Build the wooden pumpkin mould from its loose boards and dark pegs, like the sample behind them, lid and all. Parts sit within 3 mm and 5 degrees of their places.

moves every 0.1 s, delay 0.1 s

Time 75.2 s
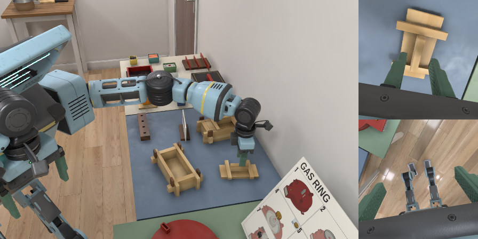C537 R424636362500600500442500419110e374617316 L553706461501600501503501400036e482646489

L498518501
L498521501
L499518501
L500511500
L500505500
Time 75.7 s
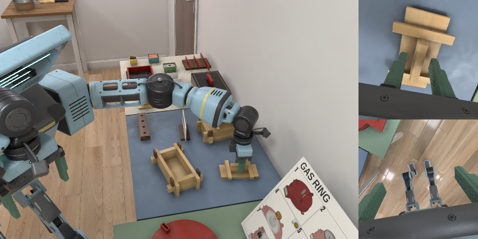C537 R424636362500600500442500419110e374617316 L553714462501600501503501400036e482650490

hold
hold
L500500500500500500464
hold
hold
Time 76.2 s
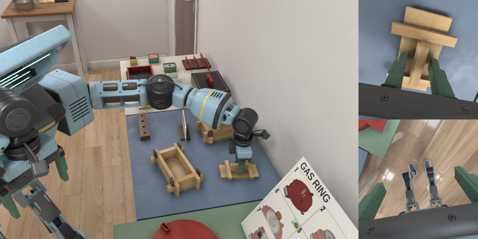C537 R424636362500600500442500419110e374617316 L553716462501600501503501400027e482651490

hold
hold
hold
L499491500
L498481500500501500500
L492468500500505500500
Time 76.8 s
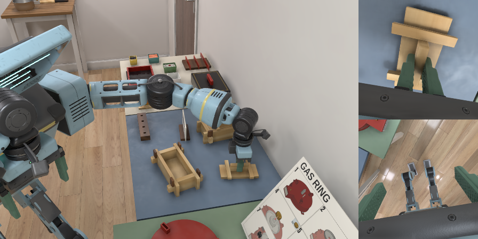C537 R424636362500600500442500419110e374617316 L553714462501600501503501400013e481650490

L483461500500510501500
L471465500500516501500e490485536
L461474500500522501500e487493541
L454483499500527501500
L449490498500530501500
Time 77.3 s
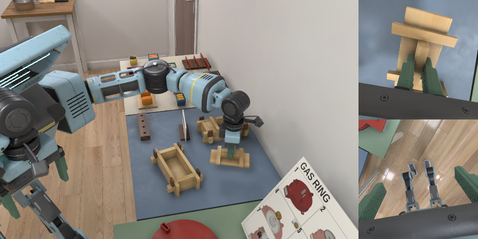C537 R424636362500600500442500419110e374617316 L541697461501600501480501402013e477642505

L446495498500531501500
L445495499500532501500
L444495499500532501500
L446496498500531502500
L453503498500527502500
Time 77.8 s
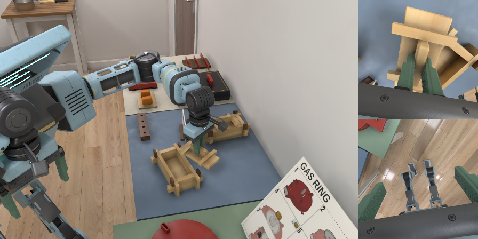C537 R424636362500600500442500419110e374617316 L513693461502600500429502430013e468643524

L462511499500522501500
L476515500500514501500
L489516500500506501500
L498511499
hold
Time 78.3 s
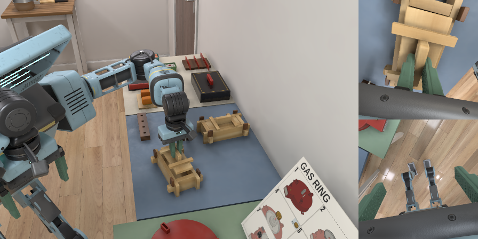C537 R424636362500600500442500419110e374617316 L496698460501600500410501457013e464645530

L500500500
hold
hold
hold
L500500500499501496500
L500501499499501493500
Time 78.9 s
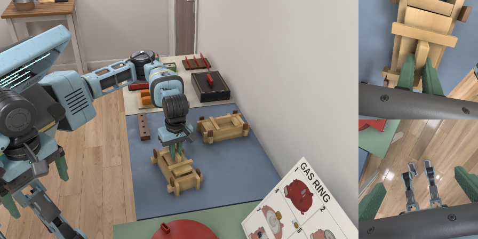C537 R424636362500600500442500419110e374617316 L496699460501600500410501457013e464645530

L499501500499500493500
L499502500499500494500
L500503500500500496500
L500503500
L498503500
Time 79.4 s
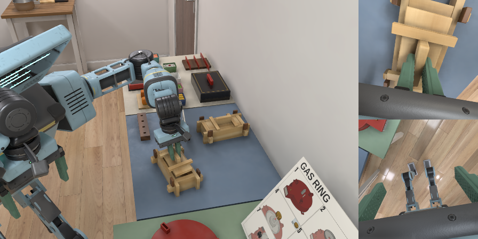C537 R424636362500600500442500419110e374617316 L496700460512599499410511458013e462646532

L497502501
L499502501500500503500
L501503501500500506500
L502506500500500506500
L502506500500500506500
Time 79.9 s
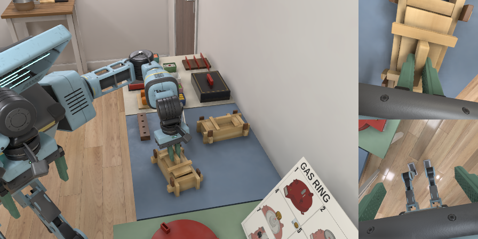C537 R424636362500600500442500419110e374617316 L495702460508600499410507458013e463646532

L501506499500500504500e504503496
L501505499500500502500e503503497
L500503500e501502499
L500500500500500500500
hold
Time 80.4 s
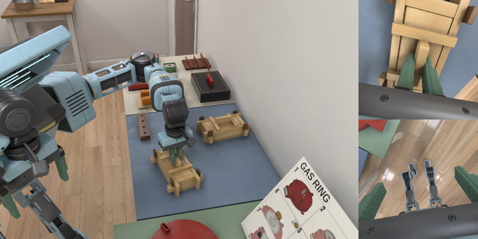C537 R424636362500600500442500419110e374617316 L496705460501600499409501458013e464647530

hold
L500500500500500500519
hold
hold
hold
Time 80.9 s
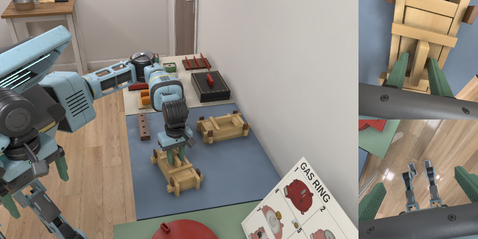C537 R424636362500600500442500419110e374617316 L496705460502600500409501458032e464647530

L500499500
L500493500
L500485500
L499475500
L497466501
L490461501
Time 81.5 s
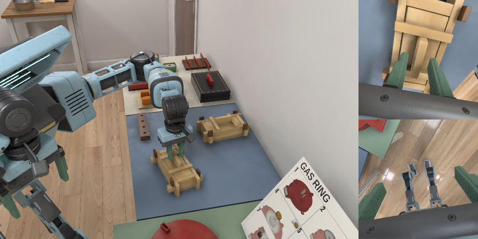C537 R424636362500600500442500419110e374617316 L495698460502600499409501458032e464646531

L483461502
L478467503
L478475502
L483484502
L489491501
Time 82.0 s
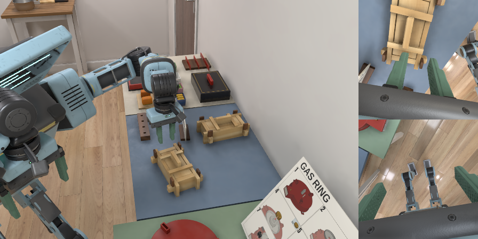C537 R424636362500600500442500419110e374617316 L486680461502600499409501458032e462642532

L494496501
L498499500
hold
hold
hold
L500500500501500500500
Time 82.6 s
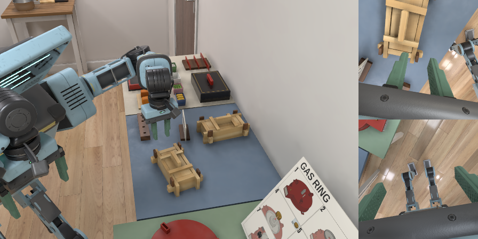C537 R424636362500600500442500419110e374617316 L483677461501600499409501458032e461642533

hold
hold
hold
hold
hold
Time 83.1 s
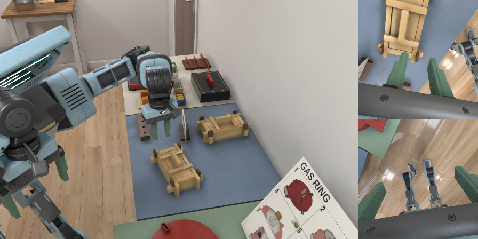C537 R424636362500600500442500419110e374617316 L483677461501600500409501458032e462641533

hold
hold
hold
hold
hold
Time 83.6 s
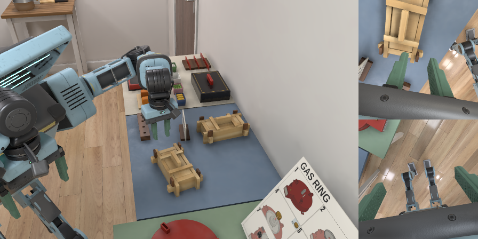C537 R424636362500600500442500419110e374617316 L483677461502600500409501458032e462641533

done
